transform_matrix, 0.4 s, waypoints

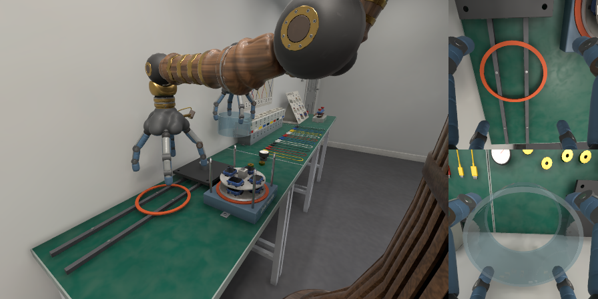R 653 -310 1019, 1 0 -100, 67 74 1, 165, tips 0 -93 180, 93 0 179, 0 92 180, -92 0 179. L 623 141 938, -1 0 -100, -72 -69 1, 190, tips 0 105 179, 105 0 179, 0 -105 179, -105 0 179. Camera 155 545 1205, 51 -79 -34, -84 -55 1
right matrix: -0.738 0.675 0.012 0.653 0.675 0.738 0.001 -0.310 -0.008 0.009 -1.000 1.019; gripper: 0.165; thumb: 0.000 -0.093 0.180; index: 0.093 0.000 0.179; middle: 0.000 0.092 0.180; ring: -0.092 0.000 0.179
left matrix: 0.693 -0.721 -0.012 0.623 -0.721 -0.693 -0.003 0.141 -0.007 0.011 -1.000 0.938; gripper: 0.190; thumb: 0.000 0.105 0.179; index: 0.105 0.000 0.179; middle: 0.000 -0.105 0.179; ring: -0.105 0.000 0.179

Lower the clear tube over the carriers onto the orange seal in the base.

right matrix: -0.770 0.639 0.002 0.615 0.639 0.770 0.003 -0.254 0.000 0.004 -1.000 1.080; gripper: 0.150; thumb: 0.000 -0.064 0.181; index: 0.047 0.000 0.178; middle: 0.000 0.049 0.178; ring: -0.045 0.000 0.177
left matrix: 0.708 -0.706 0.003 0.649 -0.706 -0.708 0.001 0.160 0.001 -0.003 -1.000 0.875; thumb: 0.000 0.104 0.179
